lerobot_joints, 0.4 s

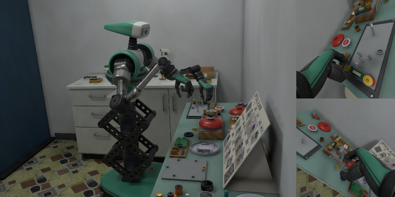R joints 14 52 22 128 59 -98 15, 430 -356 192, 0 0 -100, 100 8 0, 29, tips 15 25 124, 24 69 125, 7 70 126, -10 40 66, -22 39 60. L joints 50 36 -50 107 46 -70 15, 519 59 46, 1 0 -100, -79 61 -1, 21, tips 15 -28 124, 24 -63 126, 7 -64 125, -10 -40 66, -22 -39 60. Torso joints 238. Base. Camera 647 -1958 648, -25 93 -28, 97 24 -7
{"right_j1.pos": 13.7, "right_j2.pos": 51.8, "right_j3.pos": 22.2, "right_j4.pos": 128.3, "right_j5.pos": 58.9, "right_j6.pos": -98.1, "right_j7.pos": 14.6, "right_grip.pos": 31, "right_thumb_x.pos": 14.7, "right_thumb_y.pos": 24.7, "right_thumb_z.pos": 124.4, "right_index_x.pos": 24.0, "right_index_y.pos": 68.5, "right_index_z.pos": 125.5, "right_middle_x.pos": 6.8, "right_middle_y.pos": 69.7, "right_middle_z.pos": 125.6, "right_ring_x.pos": -10.0, "right_ring_y.pos": 39.9, "right_ring_z.pos": 65.7, "right_little_x.pos": -21.5, "right_little_y.pos": 38.6, "right_little_z.pos": 59.5, "left_j1.pos": 50.3, "left_j2.pos": 36.0, "left_j3.pos": -49.8, "left_j4.pos": 107.0, "left_j5.pos": 46.4, "left_j6.pos": -69.9, "left_j7.pos": 15.3, "left_grip.pos": 21, "left_thumb_x.pos": 15.3, "left_thumb_y.pos": -27.9, "left_thumb_z.pos": 124.4, "left_index_x.pos": 24.2, "left_index_y.pos": -63.0, "left_index_z.pos": 125.6, "left_middle_x.pos": 6.6, "left_middle_y.pos": -63.9, "left_middle_z.pos": 125.3, "left_ring_x.pos": -10.3, "left_ring_y.pos": -40.1, "left_ring_z.pos": 66.3, "left_little_x.pos": -21.6, "left_little_y.pos": -38.9, "left_little_z.pos": 59.9, "t1.pos": 238.1, "forward.pos": 0.0, "left.pos": 0.0, "turn_left.pos": 0.0}

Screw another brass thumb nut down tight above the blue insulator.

{"right_j1.pos": 13.7, "right_j2.pos": 51.8, "right_j3.pos": 22.2, "right_j4.pos": 128.3, "right_j5.pos": 58.9, "right_j6.pos": -98.0, "right_j7.pos": 14.6, "right_grip.pos": 31, "right_thumb_x.pos": 14.3, "right_thumb_y.pos": 24.5, "right_thumb_z.pos": 124.5, "right_index_x.pos": 23.9, "right_index_y.pos": 68.3, "right_index_z.pos": 124.7, "right_middle_x.pos": 6.7, "right_middle_y.pos": 70.1, "right_middle_z.pos": 124.8, "right_ring_x.pos": -10.1, "right_ring_y.pos": 39.8, "right_ring_z.pos": 65.7, "right_little_x.pos": -21.4, "right_little_y.pos": 39.0, "right_little_z.pos": 59.1, "left_j1.pos": 57.9, "left_j2.pos": 32.7, "left_j3.pos": -50.6, "left_j4.pos": 89.4, "left_j5.pos": 79.7, "left_j6.pos": -73.8, "left_j7.pos": -40.4, "left_grip.pos": 3, "left_thumb_x.pos": 15.4, "left_thumb_y.pos": -36.7, "left_thumb_z.pos": 122.4, "left_index_x.pos": 22.5, "left_index_y.pos": -59.1, "left_index_z.pos": 124.6, "left_middle_x.pos": 6.6, "left_middle_y.pos": -60.4, "left_middle_z.pos": 124.2, "left_ring_x.pos": -10.2, "left_ring_y.pos": -40.1, "left_ring_z.pos": 62.2, "left_little_x.pos": -20.2, "left_little_y.pos": -38.9, "left_little_z.pos": 55.8, "t1.pos": 238.1, "forward.pos": 0.0, "left.pos": 0.2, "turn_left.pos": 0.0}
